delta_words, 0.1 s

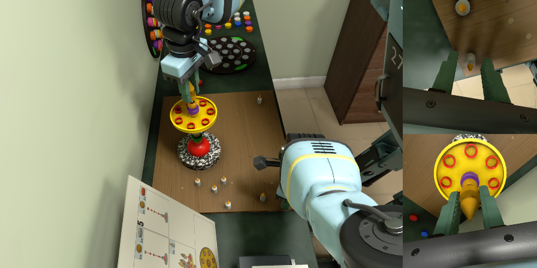R -65 459 515, 0 100 0, -53 0 -85, 26. L 167 681 338, 0 100 0, 52 0 85, 32. Base. Camera 1535, -6 77 64, 100 8 0

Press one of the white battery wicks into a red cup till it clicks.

R down 6 close 26 L down 2 B500500500
